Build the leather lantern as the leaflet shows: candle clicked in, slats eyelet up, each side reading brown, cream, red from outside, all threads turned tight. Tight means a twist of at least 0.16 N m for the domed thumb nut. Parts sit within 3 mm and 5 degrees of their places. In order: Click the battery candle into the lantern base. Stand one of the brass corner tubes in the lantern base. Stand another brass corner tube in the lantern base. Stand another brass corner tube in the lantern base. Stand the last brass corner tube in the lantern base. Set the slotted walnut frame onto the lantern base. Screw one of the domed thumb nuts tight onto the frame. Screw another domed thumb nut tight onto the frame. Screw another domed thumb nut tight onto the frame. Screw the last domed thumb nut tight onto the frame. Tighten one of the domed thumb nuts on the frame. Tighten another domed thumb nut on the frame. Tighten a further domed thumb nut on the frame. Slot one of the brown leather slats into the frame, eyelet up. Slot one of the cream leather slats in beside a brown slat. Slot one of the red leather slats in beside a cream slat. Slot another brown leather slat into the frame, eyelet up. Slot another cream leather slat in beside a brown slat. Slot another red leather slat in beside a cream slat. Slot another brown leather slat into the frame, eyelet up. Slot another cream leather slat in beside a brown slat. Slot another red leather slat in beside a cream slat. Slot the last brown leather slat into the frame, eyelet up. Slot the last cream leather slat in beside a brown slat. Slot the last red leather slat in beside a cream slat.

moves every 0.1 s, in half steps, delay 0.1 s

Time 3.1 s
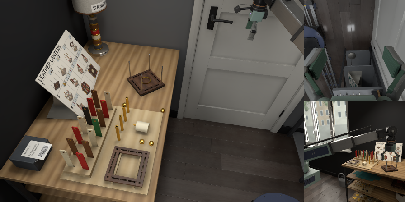C547 R626650508500600500519500598096e634599485

hold
B505500500
B518500500
B535500501
B547501501
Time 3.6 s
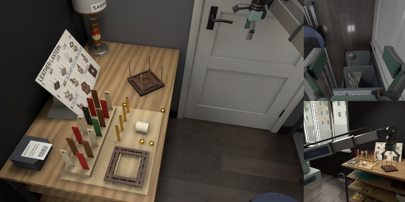C547 R622650508500600500519500598096e632599485

B552501501
B548500501
B536500501
B519500500
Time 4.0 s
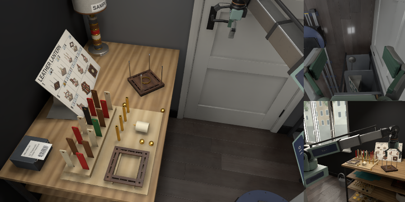C547 R601650512500600500519500598096e611599489

hold
hold
hold
hold
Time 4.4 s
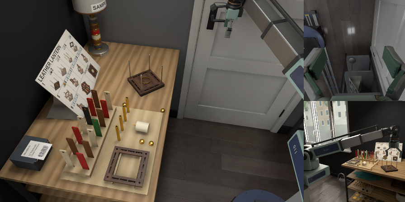C547 R599650513500600500519500598096e607599490

hold
hold
R482500483500500500472
R462502467
R433504441
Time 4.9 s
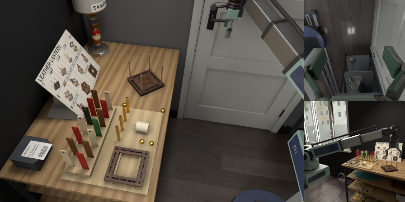C547 R599650512500600500519500598096e606599489

R412508423499500498500
R399514410498500497500
R391520406500502496500
R390524404500502496500
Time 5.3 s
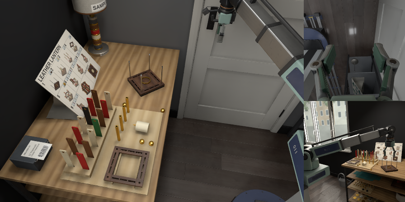C547 R586651502501600500519500598068e596600480

R390528404498502494500
R391530406497502495500
R391534406497502495500
R393538408497502495500
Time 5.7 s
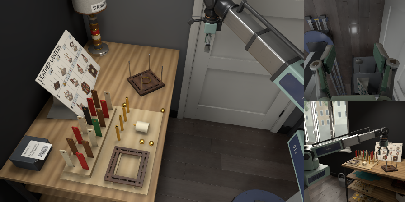C547 R568655486504600499520500598068e579604466

R394540406497502492500
R394542406497502492500
R394542406496504491500
R394546409496504491500
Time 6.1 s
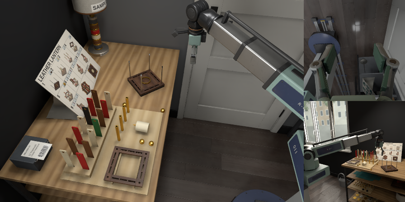C547 R551662472508600498521500598068e562610454

R394548409496504491500
R395550411496502491500
R396552410496502491500
R396552410496504491500
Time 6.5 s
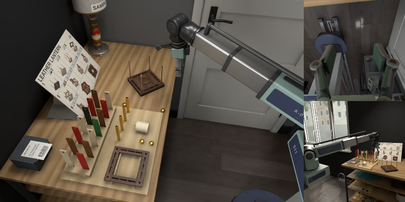C547 R532670455515599496523501597068e540618440

R396554410498504489500
R396554410498504489500
R397556411498504489500
R397558411495504489500
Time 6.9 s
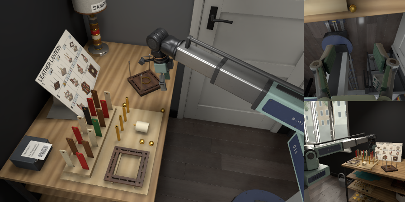C547 R515679441521598494525500597068e522627429

R399558413495504489500
R397560411497504488500
R400562412497504488500
R408572417497502488500
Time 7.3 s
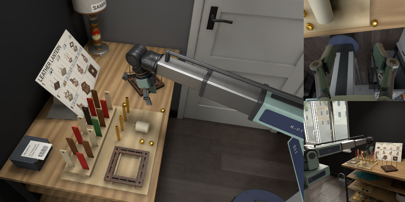C547 R498688427527596492528500596068e503636418

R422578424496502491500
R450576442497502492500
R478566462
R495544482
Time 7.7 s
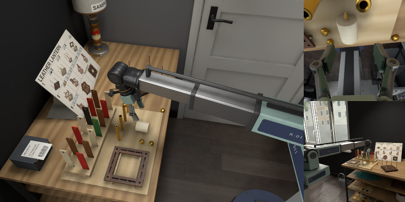C547 R487700415533594490529500596068e491647411

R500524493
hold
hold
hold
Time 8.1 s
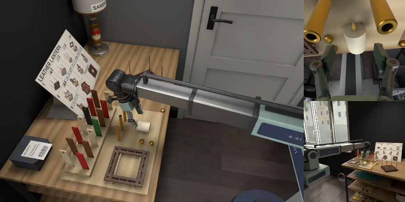C547 R486705414533594490529500596068e491650410

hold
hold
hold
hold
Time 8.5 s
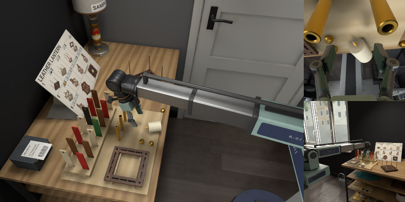C547 R486705414533594490529500596068e491650410

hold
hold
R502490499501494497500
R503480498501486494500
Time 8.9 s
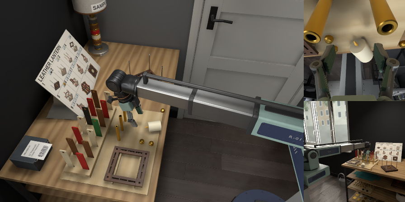C547 R486705414533594490529500596068e491650410

R509476496502474492500
R517482494501464490500
R524490489500458486500
R527496487499454484500
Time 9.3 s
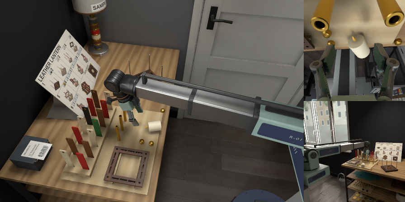C547 R488702413537593494518499598068e490648407

R532500487500454481500
R534506490498458482500
R534518494499468484500
R531528497498478489500
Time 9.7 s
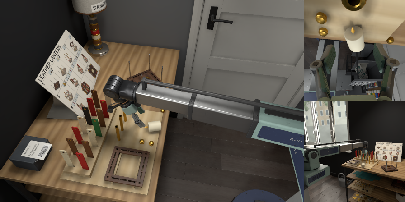C547 R492702411546589504493499600068e490649400

R522524498
R512514500
hold
hold
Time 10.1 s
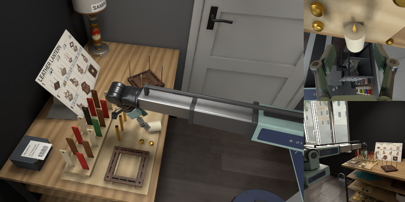C547 R496705411549587508483500599068e492654398

hold
R508518502
R518538505
R529558508
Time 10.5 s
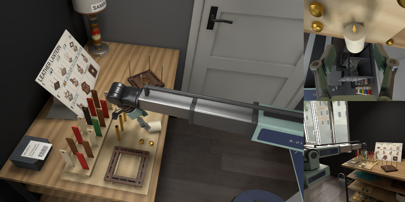C547 R497706411549587508483500599068e492654398

R533566507
R533562507502500499500
R529554505
R519536504
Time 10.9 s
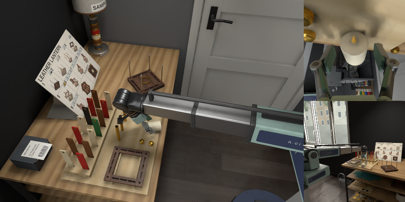C547 R502716412549587508483500599068e497663399

hold
hold
R503502501500500500467
hold
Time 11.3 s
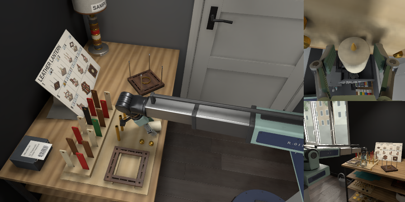C547 R504720413550586509483500599068e499667399

hold
R500500500
hold
hold
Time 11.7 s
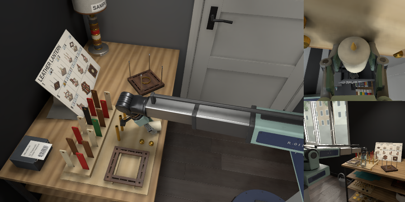C547 R504720413550586509483500599046e499667399

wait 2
R498476501
R499448503499500503500
R499408513495500508500
R499384527492500513500
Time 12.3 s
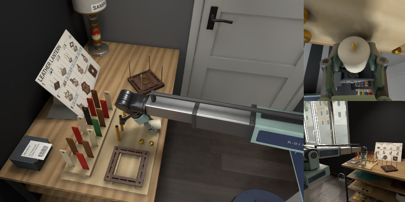C547 R504715413549587508483500599045e499664399

R495376551486498523500
R491386570481496534500
R489406586478492540500
R489426593476492544500
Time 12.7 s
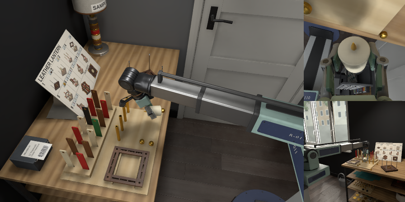C547 R503695423534594501481506598045e506641412

R487444594477490546500
R489458593477490546500
R487466594480488546500
R489474593480488546500
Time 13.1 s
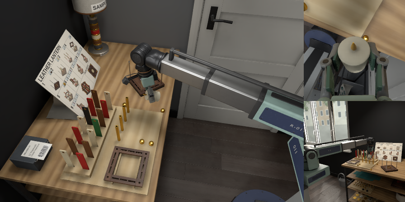C547 R501687436513599491474512596045e514633426

R487478594480488546500
R490482595481488548500
R488486596481488548500
R490490595481488548500
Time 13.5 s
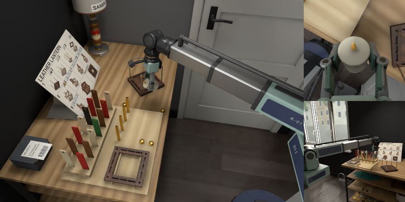C547 R499684453485596478463515592045e527630449

R487492594482488550500
R487494594484488549500
R488498596485490550500
R490504595484492549500
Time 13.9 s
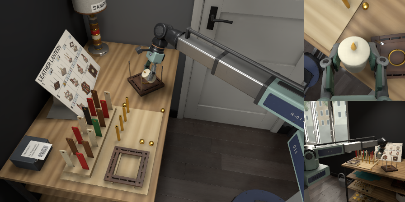C547 R497683466465588469454513588045e534633464

R491510596484494549500
R491516596485494550500
R489532597485496550500
R488548596484498549500
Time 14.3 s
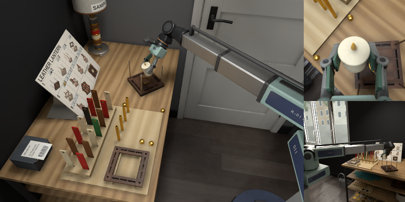C547 R496685481444572460448507585045e542641482

R491576585485500543500
R493598571488502536500
R496600545492502524500
R499586524
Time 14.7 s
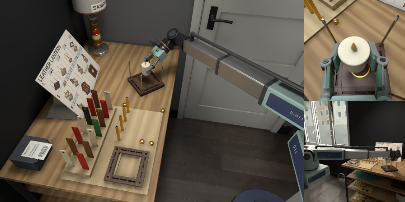C547 R494699496428552454447500585045e549666501

R498556508
hold
hold
hold
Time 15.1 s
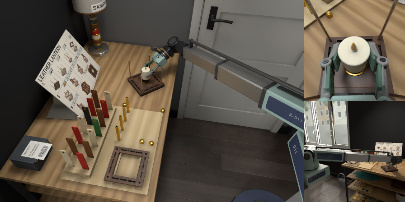C547 R494706497427550454447500585045e550673502

hold
R502512499
R502524499
R502532499
R500534500
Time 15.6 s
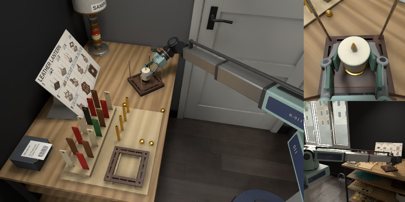C547 R494707497427551454447500585045e550674502

R500532500
R500532500
R500540500
R500548500
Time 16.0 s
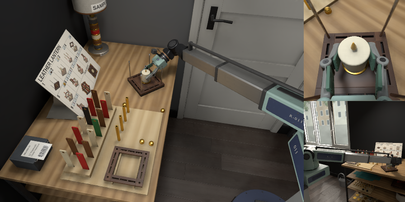C547 R494710497427550454447500585046e549678502

R503546501
hold
hold
R504522502
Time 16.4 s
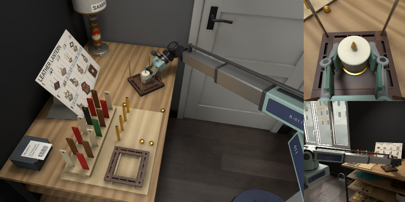C547 R494712496426549454447499585046e549680503

R504512502
R504504502
R504496502
R506494501
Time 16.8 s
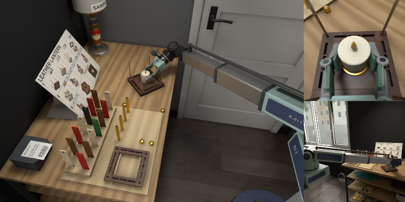C547 R494712496426549454447499585045e550680502

hold
hold
R506494501501500497516
hold
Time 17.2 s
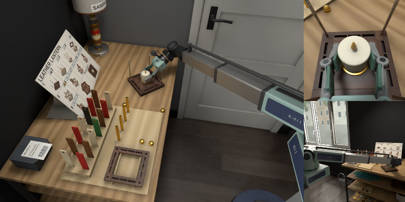C547 R494712496426550454447500585045e550679502

hold
hold
hold
hold
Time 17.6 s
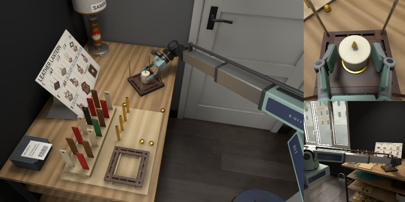C547 R495712497427551454447500585062e550678502

R498478501
R500450500500500500468
R497412495501500497500
R496390486503500493500
R486386464507502481500
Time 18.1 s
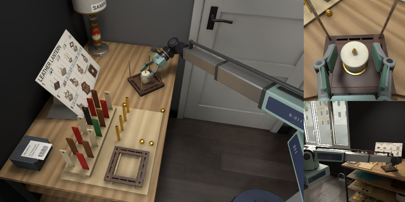C547 R494703497427551455447500585047e549668501

R479396438509504470500
R471422421512508459500
R466446415512510456500
R465462413513512454500
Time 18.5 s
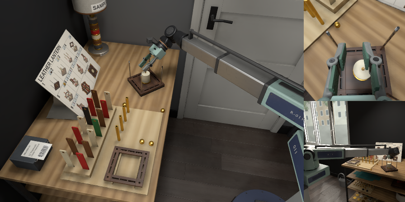C547 R491687487436565459450505586030e541647489

R465474413513514454500
R466482415514518455500
R467486416514520455500
R469492415515520457500
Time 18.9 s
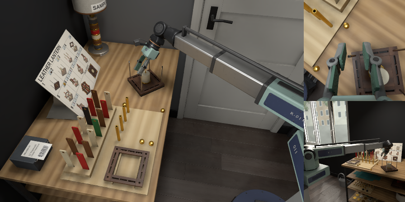C547 R486683475450580467457510590030e531638475

R467492416515520457500
R467496416518522458500
R467498416518522458500
R469500415519524459500
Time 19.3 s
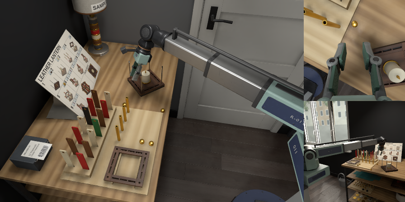C547 R480682461468592479471511595030e518631457

R470504417519524459500
R468516418520522461500
R470528424519520464500
R477542443516516473500
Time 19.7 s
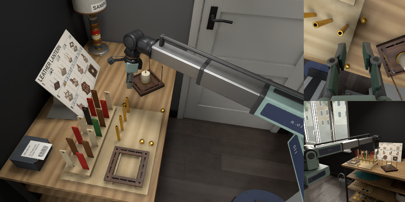C547 R475683448488599492485506599030e503628439

R487548465511510484500
R495540484
R498524494
hold
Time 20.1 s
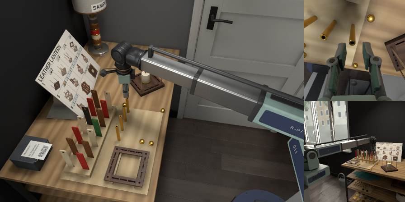C547 R472689441500600500493500600030e495633429

hold
hold
R502524499
R501548497
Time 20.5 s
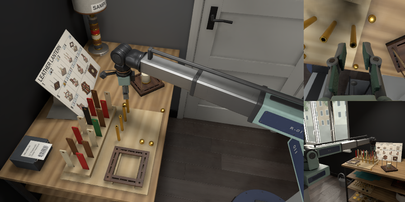C547 R472691440500600500493500600030e494634428

R502568496
R502568496
R503550498
hold
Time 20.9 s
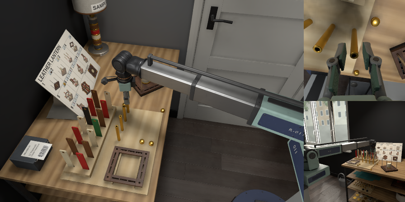C547 R473700440500600500493500600030e495642428

R500510500
R500504500500500500476
hold
R500500500
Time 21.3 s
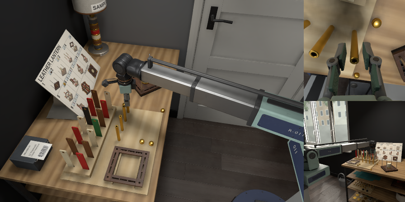C547 R473703440500600500493500600020e495645428

hold
hold
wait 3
R500476500
R500452504
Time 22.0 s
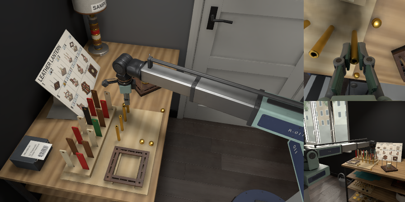C547 R473703440500600500493500600013e495644428

R508420523
R516404547
R525404579
R533416603
